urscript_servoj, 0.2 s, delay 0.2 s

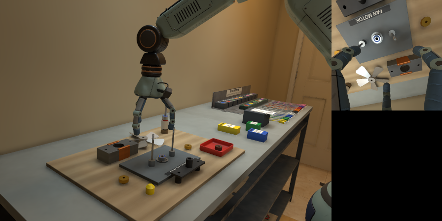R joints -17 30 87 -3 56 -23, 515 162 133, 0 0 -100, 74 67 0, 116, tips 0 -66 147, 57 33 147, -57 33 147. Torso joints 286. Base. Camera 44 697 353, 59 -77 -24, -78 -62 7
servoj([-0.3027, 0.5270, 1.5262, -0.0453, 0.9721, -0.4082])
rq_move(47)
set_thumb([0.000, -0.066, 0.147])
set_index([0.057, 0.033, 0.147])
set_middle([-0.057, 0.033, 0.147])
set_torso([0.286])
set_base([0.000, 0.000, 0.0000])

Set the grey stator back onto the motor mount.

servoj([-0.3138, 0.8385, 1.0312, -0.0475, 1.1561, 0.1738])
rq_move(62)
set_thumb([0.000, -0.064, 0.147])
set_index([0.055, 0.032, 0.147])
set_middle([-0.054, 0.031, 0.147])
